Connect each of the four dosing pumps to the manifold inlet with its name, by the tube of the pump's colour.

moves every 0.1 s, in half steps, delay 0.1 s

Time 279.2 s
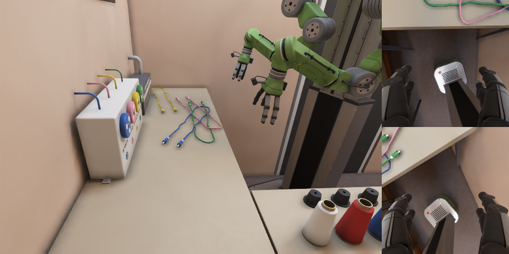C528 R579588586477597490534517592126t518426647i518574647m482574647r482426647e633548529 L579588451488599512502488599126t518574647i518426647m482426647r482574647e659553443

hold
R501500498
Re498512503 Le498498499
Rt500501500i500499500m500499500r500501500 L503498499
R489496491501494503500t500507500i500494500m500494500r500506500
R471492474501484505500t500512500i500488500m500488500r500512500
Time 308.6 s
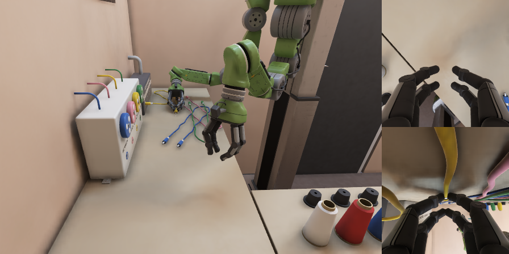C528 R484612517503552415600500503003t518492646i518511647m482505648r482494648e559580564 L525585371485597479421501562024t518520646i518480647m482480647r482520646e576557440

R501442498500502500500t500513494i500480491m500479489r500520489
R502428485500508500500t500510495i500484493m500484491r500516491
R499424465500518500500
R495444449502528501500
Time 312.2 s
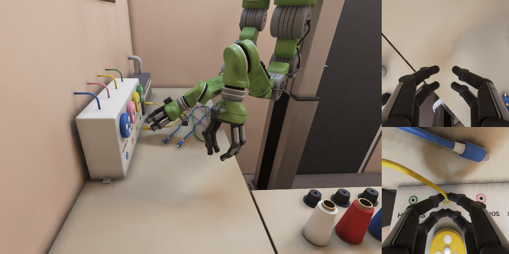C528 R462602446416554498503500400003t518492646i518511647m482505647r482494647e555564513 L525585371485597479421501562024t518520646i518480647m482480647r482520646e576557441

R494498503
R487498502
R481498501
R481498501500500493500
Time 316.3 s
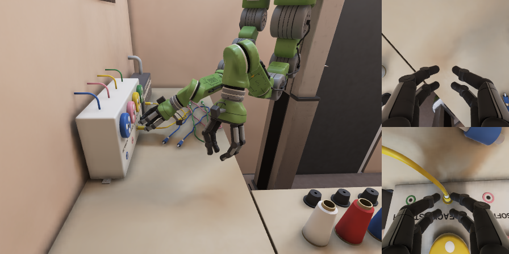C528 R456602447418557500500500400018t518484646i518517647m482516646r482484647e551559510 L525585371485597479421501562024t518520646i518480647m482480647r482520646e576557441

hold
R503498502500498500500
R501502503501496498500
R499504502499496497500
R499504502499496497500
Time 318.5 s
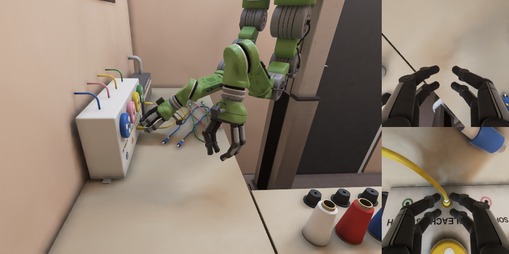C528 R456604446420560495506500400016t518484647i518516647m482516646r482484647e551561513 L525585371485597479421501562024t518520646i518480647m482480647r482520646e576557441

Rt500505500i500495500m500496500r500506500
Rt500505500i500495500m500495500r500506500
R501500503t501500500i500499500r500506500
R501500503m500495500r500506499
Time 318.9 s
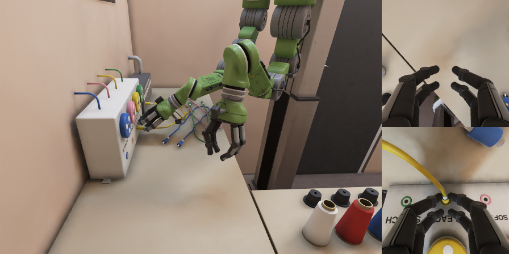C528 R455603446420560495506500400007t518489647i518512647m482512646r482490647e550560512 L525585371485597479421501562024t518520646i518480647m482480647r482520646e576557441

Rt500499499i500500499m500495500
Rm500495500
Rt500505499i500493498m500495498r500506498
Rt500507498i500490497m500492496r500509496
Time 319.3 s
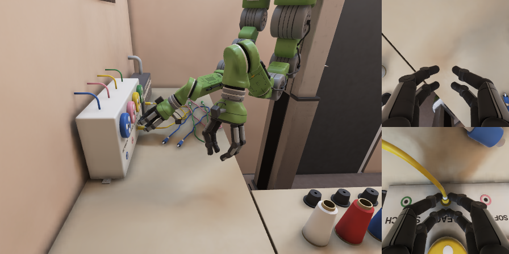C528 R455603446420560495506500400007t518488646i518512646m482507647r482494647e550560512 L525585371485597479421501562024t518520646i518480647m482480647r482520646e576557441

R502496504
Rt500507497i500490496m500492496r500510495
Ri500489495m500491495r500511495
R502498501t500508497i500487495m500489495r500512495
Rt500509496i500486494m500488494r500513494
R499496502t500510496i500485494m500487494r500514493
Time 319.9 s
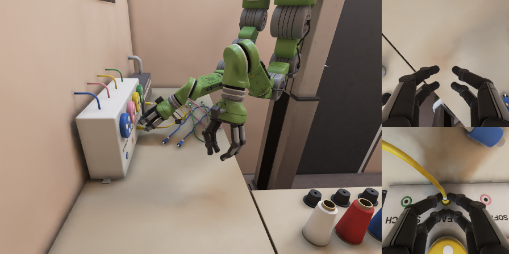C528 R455603446420560495506500400004t518489647i518510646m482507646r482496646e550560512 L525585371485597479421501562024t518520646i518480647m482480647r482520646e576557441

R496496500t500511495i500485493m500486493r500515492
R487496499t500512494i500484492m500484492r500516491
R479494500t500513494i500483492m500483492r500517491
R472492500t500514494i500482492m500482491r500519490
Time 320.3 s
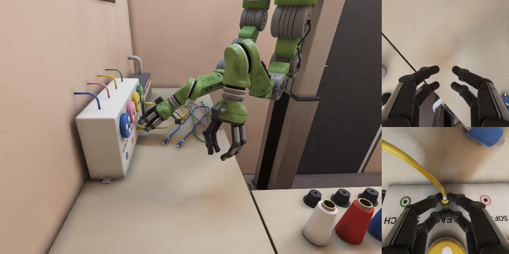C528 R455603445421561495507500400003t519490646i518509646m482507646r482496646e549559512 L525585371485597479421501562024t518520646i518480647m482480647r482520646e576557441

R467494504i500480491m500481490
R465496505
R467502504500500504500r500520489
R467502502t499512495i500482492m500483492r500517491
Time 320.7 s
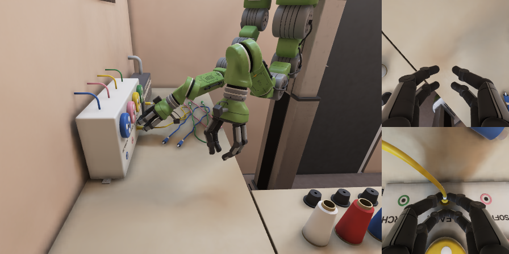C528 R454602445421561495507500400003t520490646i518509646m482507646r482497646e548557510 L526585371485597479421501562024t518520646i518480647m482480647r482520646e576557441

Rt499508497i500489496m500489496r500511495
R468500500t499506498i500492497m500493497r500507497
R470498504
R481498505
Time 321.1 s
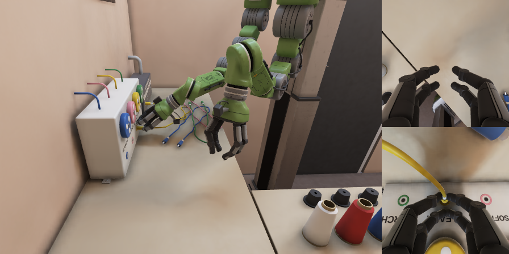C528 R453603445420560495507501400004t520489646i518509645m482507645r482496645e547557510 L526584372484597479421501562024t518520646i518480647m482480647r482520646e576557440

R493498505
R501498505
R509498505
R509498505i500491497m500491497r500509496
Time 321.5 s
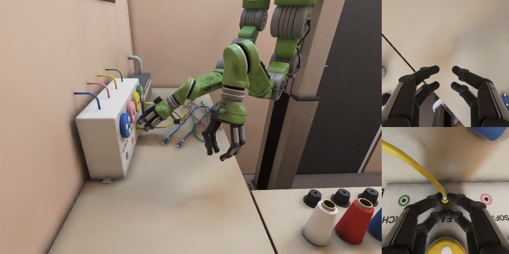C528 R454603445420560495507500400004t519490646i518510646m482508646r482496646e549559511 L524585371485597479421501562024t518520646i518480647m482480647r482520646e576557441

Rt499507497i500489496m500490496r500510496
Rt499508497i500488495m500489495r500511495
Rt500509496i500486494m500488494r500513494
Rt500509496m500487494
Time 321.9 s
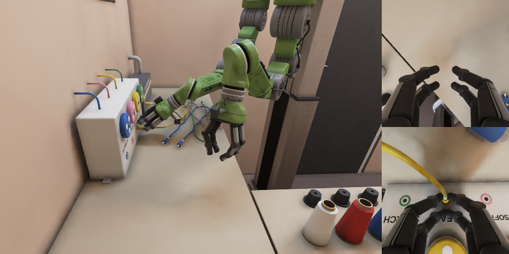C528 R454603446420559495507500400004t518490646i518510646m482507646r482496646e550559512 L525585371485597479421501562024t518520646i518480647m482480647r482520646e576557441

R503498502t500504497i500491496m500493496r500506496
R501498503t500496499i500502499m500504499r500494499
Rt500491500i500509500m500512500r500485500
R503496502t500490501i500510501m500512501r500485501
R505492503t500493501i500509501
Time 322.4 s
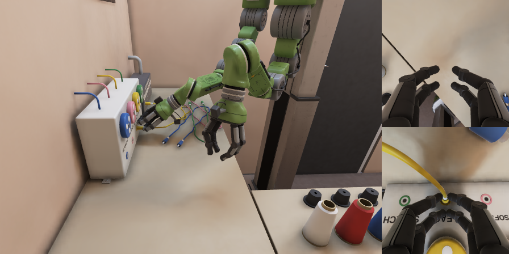C528 R454603446420559495507500400010t519487646i518513646m482510645r482491645e550559512 L525585371485597479421501562024t518520646i518480647m482480647r482520646e576557441

R505486503i500504501
R508472502500500496500i500501500
R513458501500498493500
R531454502499488495500
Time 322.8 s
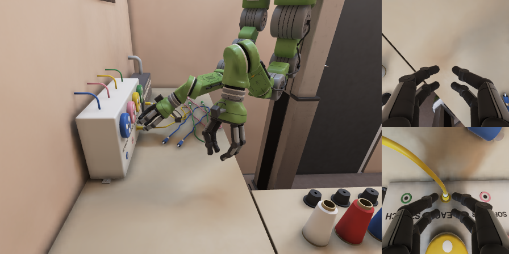C528 R455600446421561495507501400025t519480647i518521647m482519646r482480646e550559512 L525585371485597479421501562024t518520646i518480647m482480647r482520646e576557441

R548462505501478498500
R550478506501470503500
R540492502500466504500
R529500503498466503500
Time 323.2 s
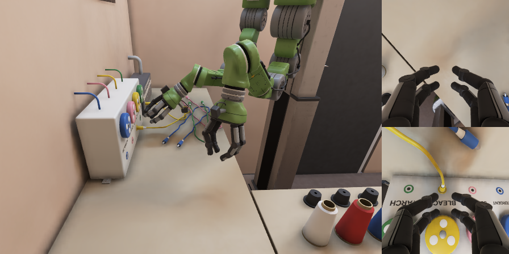C528 R462592445423562486518500402024t519480647i518520647m482519646r482480646e555565519 L525585371485597479421501562024t518520646i518480647m482480647r482520646e576557441

R522498501498466503500
R518498501497464505500
R517500503497464505500
R517500503498464503500
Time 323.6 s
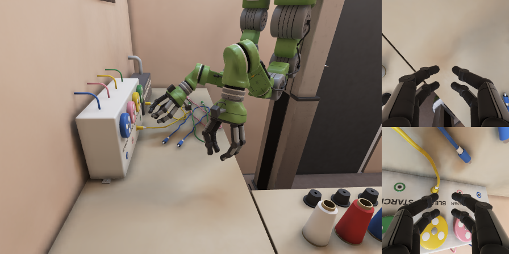C528 R469592445429559463546500411024t519480647i518520647m482519646r482480646e560571528 L525585371485597479421501562024t518520646i518480647m482480647r482520646e576557441

R516500505498464503500
R517500503498464503500
R518506501496464502500
R518512501496464502500
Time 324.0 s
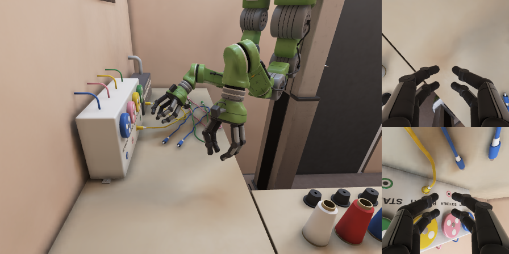C528 R472592444440557444568500427024t519480647i518520647m482520646r482480646e561574535 L525585371485597479421501562024t518520646i518480647m482480647r482520646e576557441

R521518503496466502500
R526524503495466504500
R529530503495466504500
R526530503496472502500
